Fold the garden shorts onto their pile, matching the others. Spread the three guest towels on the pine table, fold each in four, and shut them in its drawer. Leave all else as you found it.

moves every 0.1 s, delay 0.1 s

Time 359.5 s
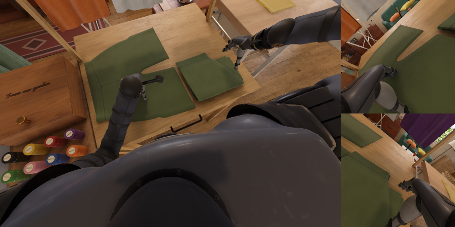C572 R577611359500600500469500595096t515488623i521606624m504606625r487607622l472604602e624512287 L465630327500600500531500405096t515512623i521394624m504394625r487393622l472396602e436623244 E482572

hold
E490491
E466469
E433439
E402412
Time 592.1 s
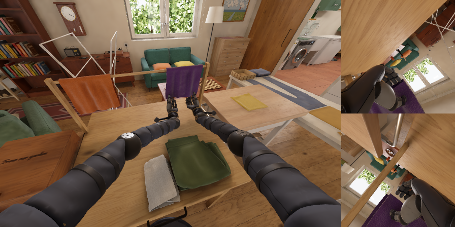C542 R545613430488441580491581558040t515519624i521574625m504574625r488575622l472577609e565587307 L500610417495441581504419442039t515480624i521426625m504425625r488425621l473423609e465588305 E500541

R500496500 L500496500
R501494500 L500494499
R500493500 L499492499
R499493499 L499492499
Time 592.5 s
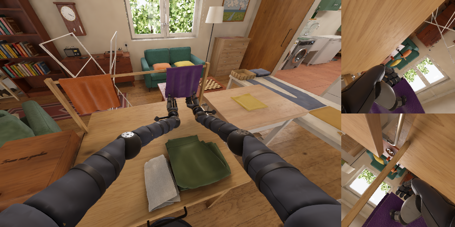C542 R545611430488441580491581558040t515519624i521574625m504574625r488575622l472577609e567586307 L500608417495442581504419442039t515480624i521426625m504425625r488425621l473423609e462587306 E500541

R500495499 L500495499
hold
L501499500
hold
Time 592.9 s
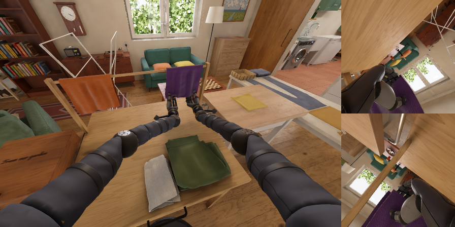C542 R545609430488442580491581558040t515519624i521574625m504574625r488575622l472577609e569586307 L500607417495441581504419442039t515480624i521426625m504425625r488425621l473423609e461586307 E500541

hold
hold
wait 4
Rt500503500i500497500m500497500r500496500l500496500 L500500499t500496500i500502500m500503500r500503500l500503500
R500500499t500505500i500496500m500496500r500495500l500495500 Lt500495500i500504500m500505500r500505500l500504500
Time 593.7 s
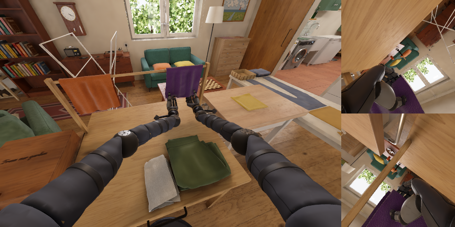C542 R545609430488441580491581558039t515519624i521574625m504574625r488574622l472576609e569586307 L500607417495441581504419442038t515480624i521427625m504426625r488425621l473423609e461586307 E500541

Ri500496500m500496500r500495500l500495500 L500500499t500495500l500504500
R501500498t500504500i500496500m500496500r500495500l500495500 L500500498t500495500i500503500m500505500r500504500l500505500
Rt500503500i500496500m500496500r500495500l500495500 Lt500496500i500503500m500504500r500504500l500505500
R500500498t500503500i500496500m500496500r500495500l500495500 L500500499t500496500i500503500m500504500r500504500l500505500
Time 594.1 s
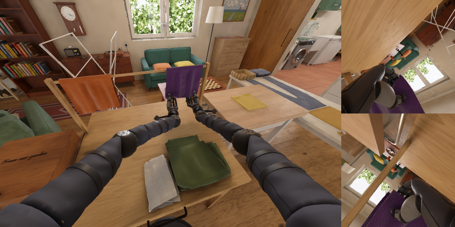C542 R545609429488441580491581558029t515525624i521568625m504569625r488567622l472569609e570586307 L500607417495441581504419442027t516473624i521431625m504432625r488431621l473430609e460587307 E500541

Rt500504500i500496500m500496500r500495500l500495500 Lt499496500i500503500m500505500r500504500l500505500
R501500499i500496500m500496500r500495500l500495500 L500500498t499496500i500503500r500504500l500505500
R500500499t500504500i500496500m500496500r500495500l500495500 Lt500496500i500503500m500505500r500504500l500505500
Rt500504500i500496500m500496500r500495500l500495500 Lt500495500i500503500m500505500r500504500l500505500
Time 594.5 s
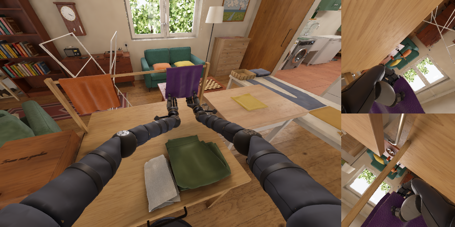C542 R545610429488441580491581558020t515529624i521563625m504564625r488561622l472563609e571586307 L501607416495442581504419442018t515469625i521435625m504437625r488436621l473436609e460587307 E500541

Rt500504500i500496500m500496500r500495500l500495500 L500499500t500495500i500503500m500505500r500504500l500505500
Rt500504500i500495500m500496500r500495500l500495500 Lt500495500i500503500m500505500r500504500l500505500
Rt500504500i500495500m500496500r500495500l501495500 Lt500495500i500503500m500505500r500504500l500505500
Rt500504500i500495500m500496500r500495500l501495500 Lt500495500i500504500m500505500r500504500l500505500
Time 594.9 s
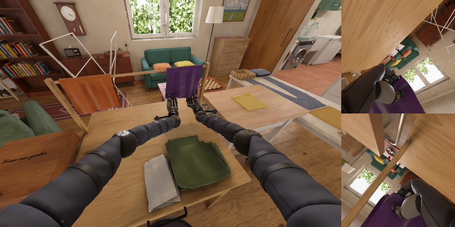C542 R545610429488441580491581558010t515533624i521558625m504559625r488555622l472557609e571586307 L501607416495441581504419442007t515463625i521438625m504443625r488441621l472442609e460587307 E500541

Rt500504500i500495500m500496500r500494500l500495500 Lt500495500m500505500r500504500l500505500
Rt500504500i500495500m500496500r500494500l500495500 Lt500495500i500504500m500505500r500504500l500505500
Rt500505500i500495500m500496500r500495500l500495500 Lt500493500i500504501m500505500r500505500l500506500
Rt500505500i500494499m500495500 Lt500493499i500504500m500506499r500505500
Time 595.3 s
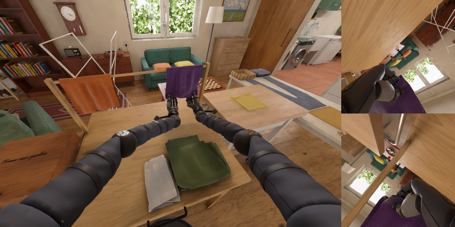C542 R545610429488441580491581558003t515536625i521554626m504554625r488548622l472551609e571586307 L501607416495441581504419442001t515460626i521442626m504447626r488446622l472448610e460587307 E500541

Rt500506499i500493498m500495500 Lt500492499i500506500m500506499r500505500
Rt500508499m500495500 Lt500496498i500507499r500505500
Rt500504499i499497499m500495500 Li500507499m500503498r500504500
Rt501517494i498490497m500496498 Li500508498
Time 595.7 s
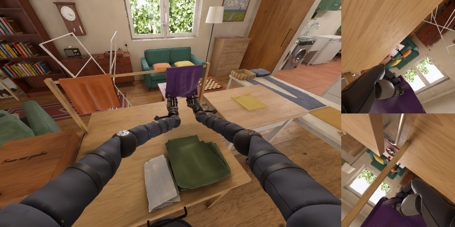C542 R545610429488441580491581558000t515537626i522552626m504550626r488547622l472549609e571586307 L501607416495441581504419442000t515462626i521446626m504450627r488451622l472451609e460587307 E500541

Rt503531486i498483493m500492495 Lt500489498i500504499m500504498
Rt505541478i498477489m501490493 Lt502474492i499510496m501507497
Rt506540479 Lt504461484i498517492m501511495
R501499497 L500500497t505455477i497523489m501513493
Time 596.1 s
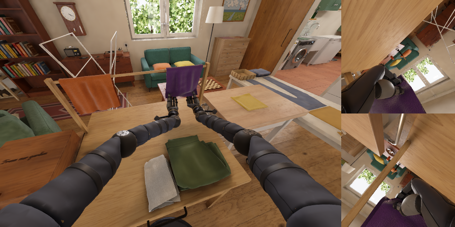C542 R545610429488441580491581558000t515539625i520551626m505551626r488547622l472549609e571586307 L501607416495441581504419442000t516459626i522445627m504450627r488452622l472451609e460587307 E500541

R503498492500501500500 L501500493
R505497487 L502499488501499500500
R506495482501501500500 L504498483
R507494480501502500500 L504497481500499500500i496523489
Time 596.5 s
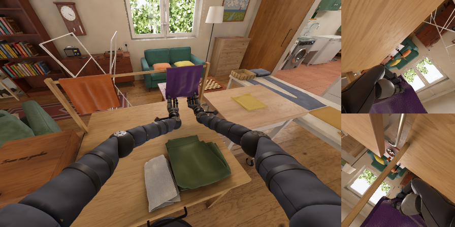C542 R546608424489441580492581558000t515539625i521551626m506551626r488547622l472549609e581586304 L502606411494441581504419441000t518458626i523445627m508450627r487452622l472451609e455588307 E500541

R506494480500502500500 L503497481
R505493481 L502497482500498500500
R505493481500501500500 L502497483
R505493481500502500500 L503496484e492499501
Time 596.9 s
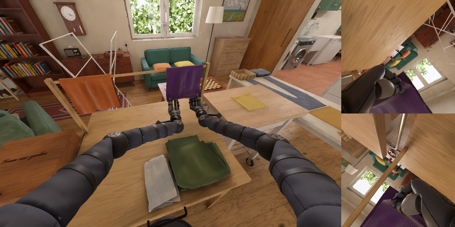C542 R549606415491442581493581558000t515539625i521551626m506551626r488547622l472549609e592585300 L503605403493441581505419442000t517458626i522445627m508450627r487451623l472451609e451589307 E500541

R505493482500502500500 L503495484
R504492483e516493494 L502494485500499500500
R503492483500501500500e516492494 L502495485
R503492483 L502494485499500499500
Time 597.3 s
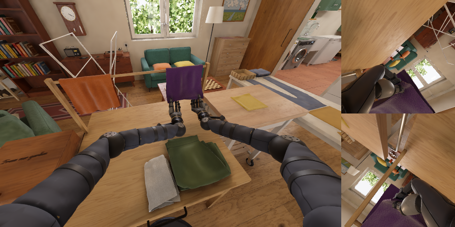C542 R550603407492442581495582558000t515539625i521551626m506551626r488547622l472549609e599582297 L504603396492442581506419442000t517458626i522445627m508450627r487451623l472451609e447589307 E500541

R503492483499501500500 L501492485499501499500
R502491483 L501491486499501500500
R502491484499501500500 L501491487
R502492486 L500491489
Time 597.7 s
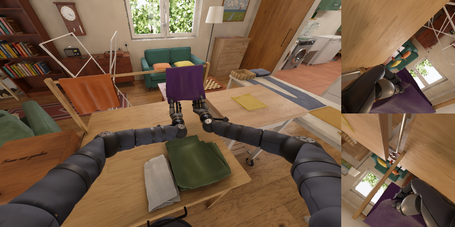C542 R551599399493444582495583556000t515539625i521551626m506551626r488547622l472549609e605580294 L505599390493443582505418444000t517458626i522445627m508450627r487451623l472451609e443588308 E500541

R501494490 L500493492499501500500
R501497495500500500500 L500496495
hold
hold
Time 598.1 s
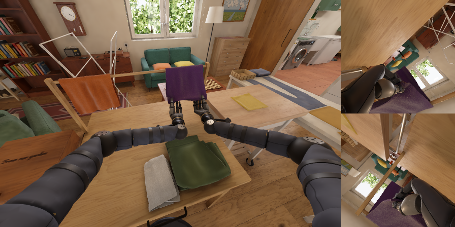C542 R551597397493444583495583556000t515539625i521551626m506551626r488547622l472549609e607579293 L505597388494444583504417444000t517458626i522445627m508450627r487451623l472451609e441588308 E500541

R500500500
hold
hold
hold
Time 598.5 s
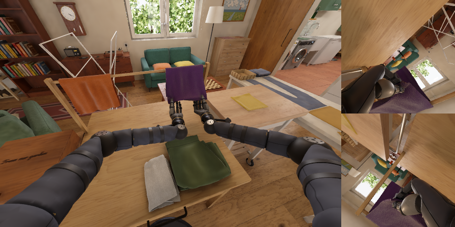C542 R551597397493444582495583556000t515539625i521551626m506551626r488547622l472549609e607579293 L505597388494444583505417444000t517458626i522445627m508450627r487451623l472451609e441588308 E500541

hold
hold
hold
hold
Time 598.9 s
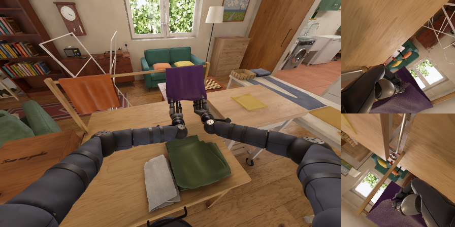C542 R551597397493444583495583556000t515539625i521551626m506551626r488547622l472549609e607579293 L505597388494444583505417444000t517458626i522445627m508450627r487451623l472451609e441588308 E500541

hold
hold
hold
hold
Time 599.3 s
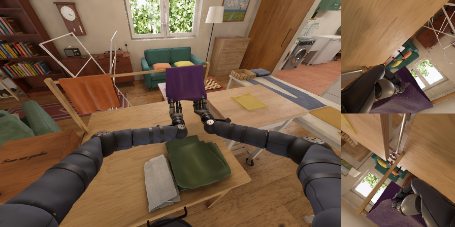C542 R551597397493444583495583556000t515539625i521551626m506551626r488547622l472549609e607579293 L505597388494444583505417444000t517458626i522445627m508450627r487451623l472451609e441588308 E500541

hold
hold
hold
hold
